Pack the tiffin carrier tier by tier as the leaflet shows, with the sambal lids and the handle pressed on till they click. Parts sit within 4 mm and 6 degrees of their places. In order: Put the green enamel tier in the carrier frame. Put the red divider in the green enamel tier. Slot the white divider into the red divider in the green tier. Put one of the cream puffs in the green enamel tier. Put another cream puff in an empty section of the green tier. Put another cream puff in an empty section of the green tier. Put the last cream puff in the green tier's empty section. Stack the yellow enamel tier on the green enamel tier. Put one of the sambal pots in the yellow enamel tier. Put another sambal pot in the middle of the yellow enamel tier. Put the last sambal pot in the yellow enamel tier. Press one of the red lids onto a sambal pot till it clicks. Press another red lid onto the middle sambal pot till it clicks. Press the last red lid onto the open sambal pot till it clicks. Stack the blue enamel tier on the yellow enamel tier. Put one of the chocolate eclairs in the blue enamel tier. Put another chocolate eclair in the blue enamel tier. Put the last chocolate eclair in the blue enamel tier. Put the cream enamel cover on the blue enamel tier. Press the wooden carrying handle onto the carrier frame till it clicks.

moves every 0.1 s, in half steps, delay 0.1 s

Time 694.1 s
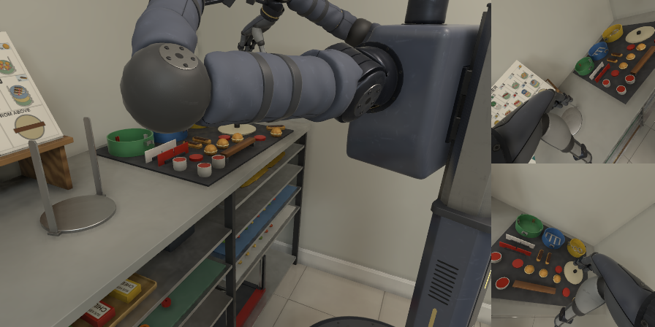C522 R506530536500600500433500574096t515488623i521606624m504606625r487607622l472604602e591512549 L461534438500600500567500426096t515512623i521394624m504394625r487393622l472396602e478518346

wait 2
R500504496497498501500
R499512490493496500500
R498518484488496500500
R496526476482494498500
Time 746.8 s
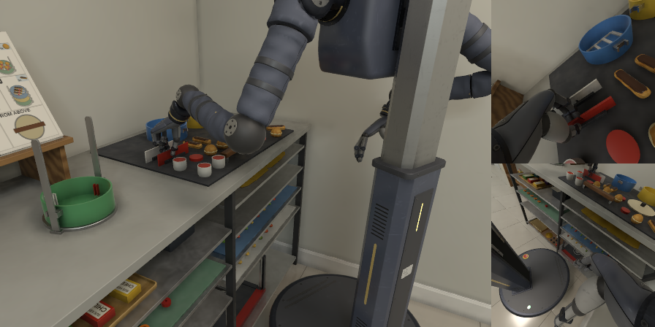C522 R615611533515592464403521513096t515488623i521606624m504606625r487607622l472604602e690537503 L438603522500600500587500451004t515463624i524443625m506445625r490460566l479461560e500561440

Lt500496500i500504500m500505500
Lt500501500i500504501m500500499
Li500505500
Lt500494498i499501499m500504498l500500499
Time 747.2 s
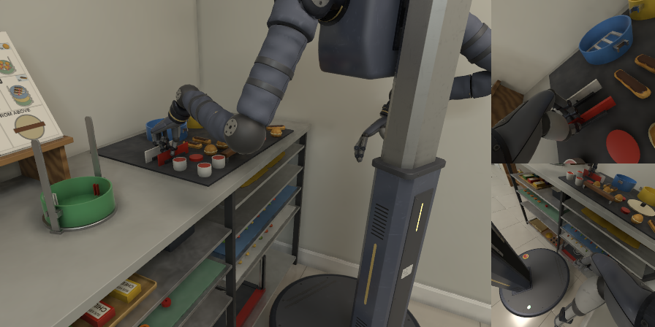C522 R615611533515592464403521513096t515488623i521606624m504606625r487607622l472604602e690537503 L438603522500600500587500451003t515464625i524447626m506446625r490460566l479461560e500561440

Lt501490497i499500498m500505499r500500497l500500497
L500494500
L500484500t501493498i500501499r500500497l501500497
L500478500i500502499r500500497l501500498
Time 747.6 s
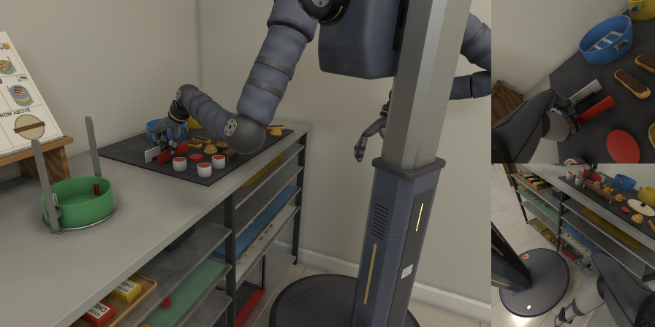C522 R615611533515592464403521513096t515488623i521606624m504606625r487607622l472604602e690537503 L438601522500600500587500451001t515462624i523446625m506446626r490460563l479461557e499561440

L500476500l500500498
L500468500
L500458500m500505498r500499499l500499498
L500458500
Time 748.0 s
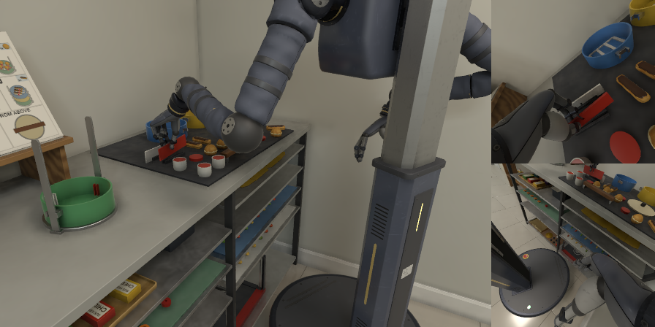C522 R615611533515592464403521513096t515488623i521606624m504606625r487607622l472604602e690537503 L438595522500600500587500451000t516462624i524445625m507447626r490460560l479460555e498560440

L500466500
L500480500r499499499
hold
hold
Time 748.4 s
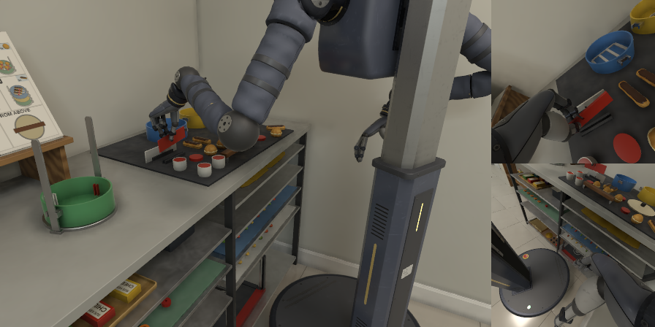C522 R615611533515592464403521513096t515488623i521606624m504606625r487607622l472604602e690537503 L438590522500600500587500451000t516462624i524445625m507447626r490459559l479460553e496559440

hold
L498492484
L498484466500498500500
L494474446499496502500
L491464432497496501500
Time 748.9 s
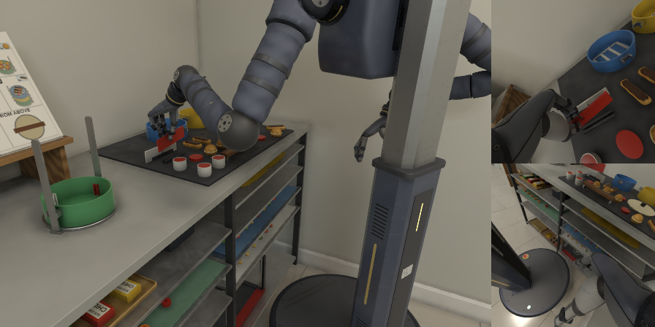C522 R615611533515592464403521513096t515488623i521606624m504606625r487607622l472604602e690537503 L437588517500600500588500452000t516462624i524445625m507447626r490459559l479460553e497558435

L488458419497496501500
L487454410497494501500
L484452406496494502500
L482450407496494502500
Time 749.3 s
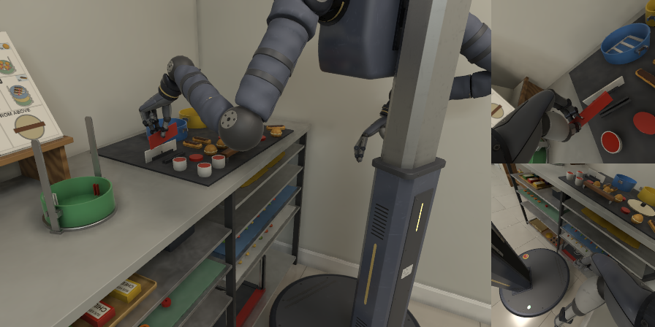C522 R615611533515592464403521513096t515488623i521606624m504606625r487607622l472604602e690537503 L435578500499600498589500455000t516462624i524445625m507448626r490459559l479460553e499552422

L479450408497494501500
L474450407497494501500
L469450408496494502500
L467450412496494502500
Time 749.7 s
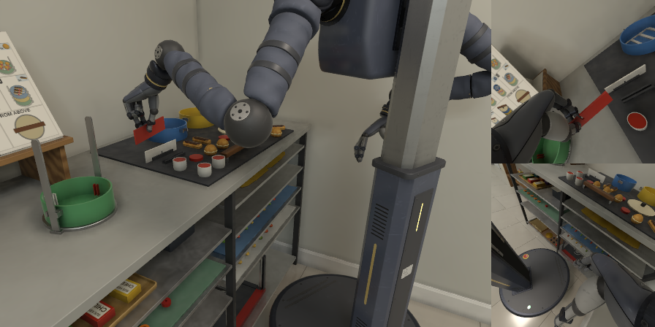C522 R615611533515592464403521513096t515488623i521606624m504606625r487607622l472604602e690537503 L430568480498600496591501459000t516462624i524445625m507448626r490459559l479460553e502546412

L461450413497494501500t499494498i500502500m499504497
L456450417497494501500
L448450421496494502500
L442452424496494502500
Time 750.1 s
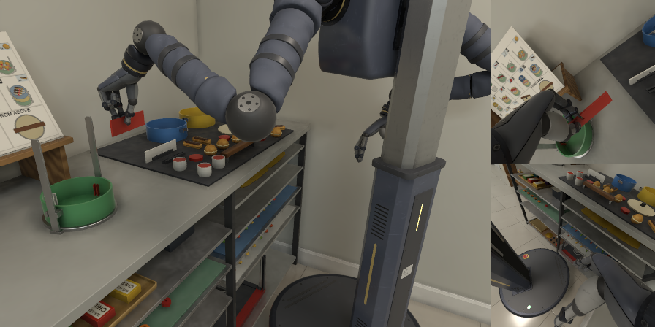C522 R615611533515592464403521513096t515488623i521606624m504606625r487607622l472604602e690537503 L421557461497600495593501463000t515462624i524445626m506448625r490459559l479460553e501541408

L437452428496494502500
L432452432496494502500e462464492
L429456433498492503500e461462494
L432470432498494503500
